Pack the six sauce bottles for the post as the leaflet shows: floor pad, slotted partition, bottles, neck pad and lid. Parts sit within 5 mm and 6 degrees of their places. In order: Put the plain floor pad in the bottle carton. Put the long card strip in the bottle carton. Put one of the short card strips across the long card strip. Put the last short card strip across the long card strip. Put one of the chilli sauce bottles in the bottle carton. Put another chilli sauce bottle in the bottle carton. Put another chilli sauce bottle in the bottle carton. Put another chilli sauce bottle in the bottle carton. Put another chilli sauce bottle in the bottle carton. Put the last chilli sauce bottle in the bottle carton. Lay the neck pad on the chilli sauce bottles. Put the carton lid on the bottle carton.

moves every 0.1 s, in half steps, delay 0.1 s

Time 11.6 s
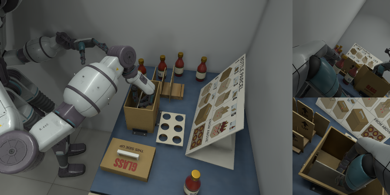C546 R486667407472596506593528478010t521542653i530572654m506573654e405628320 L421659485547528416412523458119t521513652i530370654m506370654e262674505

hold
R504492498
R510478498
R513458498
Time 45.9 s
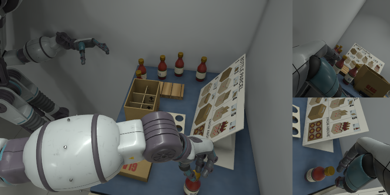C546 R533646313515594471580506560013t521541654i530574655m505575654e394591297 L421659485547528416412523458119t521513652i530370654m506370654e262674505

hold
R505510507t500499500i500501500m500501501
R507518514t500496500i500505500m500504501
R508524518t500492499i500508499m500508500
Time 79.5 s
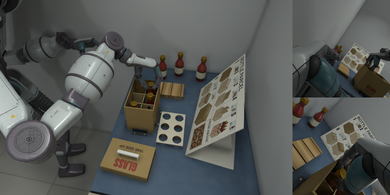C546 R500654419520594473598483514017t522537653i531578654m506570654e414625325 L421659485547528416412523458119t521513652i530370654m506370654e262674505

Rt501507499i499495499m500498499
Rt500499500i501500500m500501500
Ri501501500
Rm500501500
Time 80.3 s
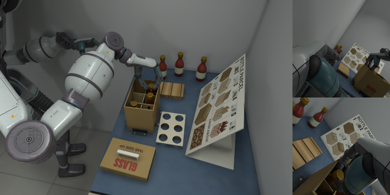C546 R500654419520594474598483514024t522533653i532582655m506573654e414625325 L421659485547528416412523458119t521513652i530370654m506370654e262674505

Rt500499500i498504500m500512500
R501496499t500501501i499504501m500512501
R503472500500498500500t500502500i499503501m500510501
R505448507500496500500m500509501
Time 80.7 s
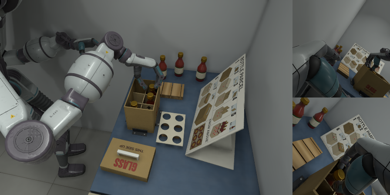C546 R499652419521594474597483514033t522532653i530586655m506585654e414624325 L421659485547528416412523458119t521513652i530370654m506370654e262674505

R510448528497484500500m500503501e526478510
R513468552493470502500i500498500m500497500
R515488564493464502500i500497500m500495500
R517498566493462502500i500496500
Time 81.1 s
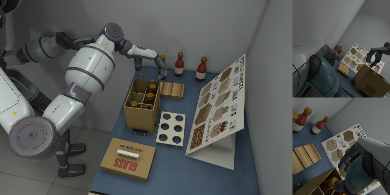C546 R502645428525593474594484531032t522533653i530585655m506586654e420621329 L421659485547528416412523458119t521513652i530370654m506370654e262674505

R517502563493462502500m500498500
R517502563496462502500m500499500
R517502563496462502500
R515504564496462502500e524490524
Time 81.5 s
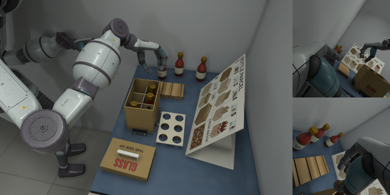C546 R506645441530592477582487556030t522533653i529583655m506584654e425621334 L421659485547528416412523458119t521513652i530370654m506370654e262674505

R517504566496462502500
R518502564494462500500
R517504563494462500500
R517502563496462502500
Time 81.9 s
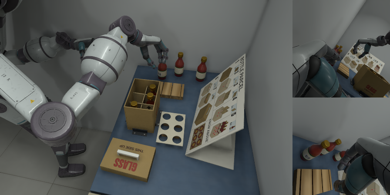C546 R509645453535592480567491574030t522533653i530583655m506583654e431619340 L421659485547528416412523458119t521513652i530370654m506370654e262674505

R517502563495462503500
R517504563495462503500
R516502560496464502500
R516502554496468502500
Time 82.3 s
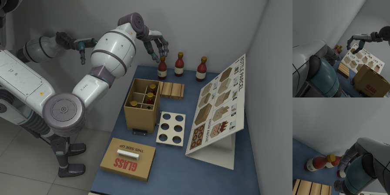C546 R512646466538591486545496589030t522533653i530583655m506583654e437617348 L421659485547528416412523458119t521513652i530370654m506370654e262674505

R513500546497472500500
R511502539497476500500e520486526
R511502536499478501500
R511500533497480503500
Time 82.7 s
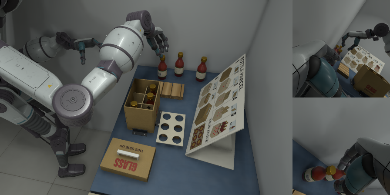C546 R515646477540591491525499597030t522533653i529583655m506583654e441615355 L421659485547528416412523458119t521513652i530370654m506370654e262674505

R504502522499486501500
hold
hold
hold
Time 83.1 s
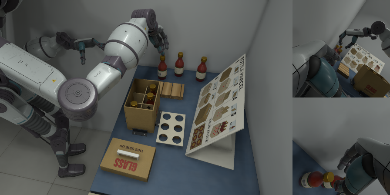C546 R516647480540591493519500598030t522533653i530583655m506583654e443614357 L421659485547528416412523458119t521513652i530370654m506370654e262674505

hold
R499516501t499497500i500503500m500502500
R497530500t499495500i500505500m500504500
R497536500
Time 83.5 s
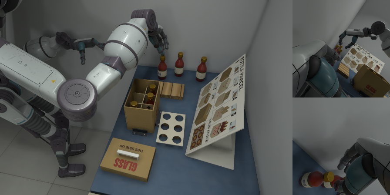C546 R515650480540591493519500598034t521531653i530585655m506585654e442616357 L421659485547528416412523458119t521513652i530370654m506370654e262674505

R499528499
R499524501
R499524501
R499522501
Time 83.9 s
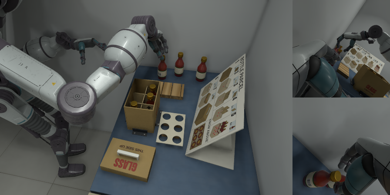C546 R515654480540591493519500598039t521528653i530588655m506587654e441618357 L421659485547528416412523458119t521513652i530370654m506370654e262674505

R500520500
R500514500
hold
hold
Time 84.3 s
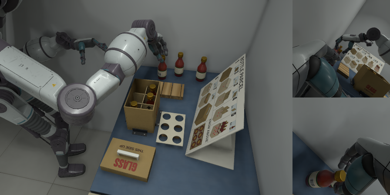C546 R515658480540591493519500598039t521528653i530588655m506587654e440620357 L421659485547528416412523458119t521513652i530370654m506370654e262674505

hold
Rt500503500i500496500m500497500
Rt500505500i500494500m500495500
Ri500494500
Rt500504500i500494500m500495500
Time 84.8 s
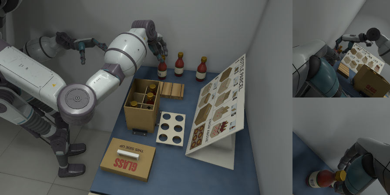C546 R515658480540591493519500598029t521533653i530582655m506583654e440620357 L421659485547528416412523458119t521513652i530370654m506370654e262674505

Rt500503500i500494499m500495500
Rt500503500i500494499m500495500
Rt500498500i500499500m500495500
Rm500495500
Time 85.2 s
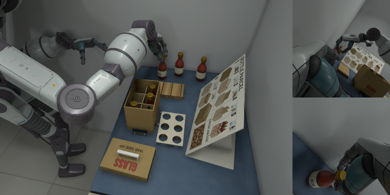C546 R515658480540591493519500598025t521533653i530579655m506577654e440620357 L421659485547528416412523458119t521513652i530370654m506370654e262674505

Rm500495500
Rm500495500
Rt500502500i500498500m500500499
Rt501510498i500494498m500499498
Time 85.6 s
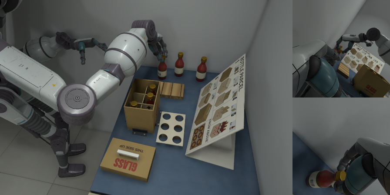C546 R515658480540591493519500598024t521532653i530578655m506574654e440620357 L421659485547528416412523458119t521513652i530370654m506370654e262674505

Rt501514497i500491497m500498498
Rt501515497i500490497m501495499
R500492497500502500500t501516496i500489496m501495498
R498482493t502517496i500488496m501494498
R496466483500504500500t502519495i499486496
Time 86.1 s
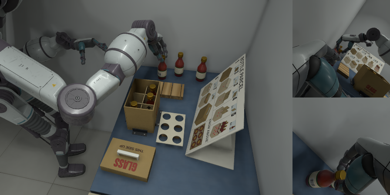C546 R515657479540591492520500598020t521535653i530577654m506573654e440619357 L421659485547528416412523458119t521513652i530370654m506370654e262674505

R494452471500506500500t502522494i499485495m500493497
R490436457500508500500t502524493i499483495m500492497
R485426444500510500500t502525492i499483494
R483420429499514501500t502526492i499481494m500491497e488456444
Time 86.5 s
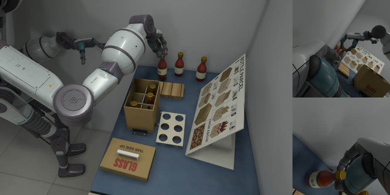C546 R513645471540591490525499597019t522535653i530577655m506573654e439614350 L421659485547528416412523458119t521513652i530370654m506370654e262674505

R482422420499516501500e483454437
R482420415499518501500
R481424413499518501500
R481420413500518500500
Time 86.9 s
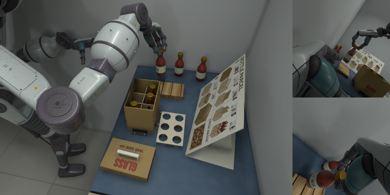C546 R510629453538591485536500593019t522535653i529577655m505572654e435606337 L421659485547528416412523458119t521513652i530370654m506370654e262674505

R481422413500518500500
R482422412499518501500
R482422412499518501500
R480428411499518501500
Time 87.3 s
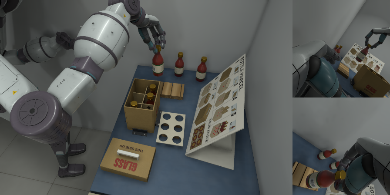C546 R506615438536591482546499589019t522535653i529576655m505572654e428597324 L421659485547528416412523458119t521513652i530370654m506370654e262674505

R480434408499518501500e458454442
R477450405499518501500e450458439
R474468402499520501500e439464436
R471492403499520501500
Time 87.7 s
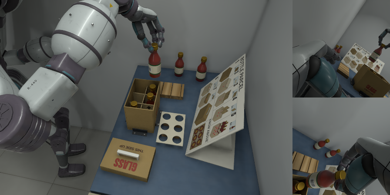C546 R502604418534591477557500582019t522535653i529576655m505572654e417589312 L421659485547528416412523458119t521513652i530370654m506370654e262674505

R470510404500518500500
R472524414500516500500
R476530428499514501500
R481528446499512501500
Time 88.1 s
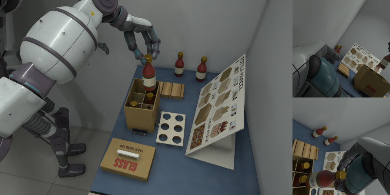C546 R496607399530591473567500574019t522535653i529576655m505572654e402584300 L421659485547528416412523458119t521513652i530370654m506370654e262674505

R488522462
R493514478500504500500
R495510490
Rt501527491i500481493
